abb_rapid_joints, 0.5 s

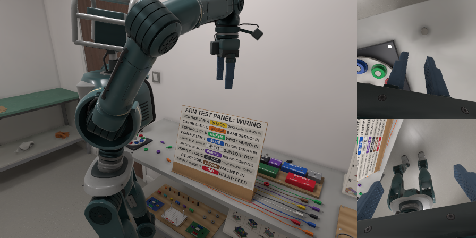R joints 150 28 -118 88 -39 99 -129, 393 -137 556, 0 0 -100, 0 -100 0, 110. L joints 83 129 -126 89 -87 48 73, 17 661 70, -2 5 -100, 92 39 0, 27. Torso joints 488. Base. Camera 229 -815 701, 3 93 -37, 100 -4 0
T_ROB_R: MoveAbsJ [150.3,27.9,-117.6,88.4,-39.5,98.7,-128.9], vmax, fine, tool0;
T_ROB_R: g_MoveTo 110.0;
T_ROB_L: MoveAbsJ [82.9,128.7,-126.0,89.5,-87.3,47.7,72.5], vmax, fine, tool0;
T_ROB_L: g_MoveTo 26.5;
Set_torso [488.1];
Set_base [0.0,0.0,0.0];

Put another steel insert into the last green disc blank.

T_ROB_R: MoveAbsJ [150.3,27.9,-117.6,88.2,-39.5,98.9,-128.9], vmax, fine, tool0;
T_ROB_L: MoveAbsJ [93.4,125.2,-131.7,73.8,-79.1,51.8,31.1], vmax, fine, tool0;
Set_torso [487.0];
Set_base [-0.1,0.0,0.0];
